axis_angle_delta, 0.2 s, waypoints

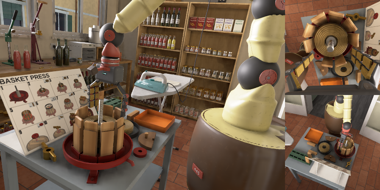R 516 -193 181, 0 0 -100, 63 -78 0, 132. Base. Camera 644 467 460, -36 -89 -29, -93 34 11

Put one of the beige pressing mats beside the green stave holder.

position: -0.1 0.0 -1.2; rotation: -0.95 -0.27 0.14 0.1
base: 0.0 0.0 0.0
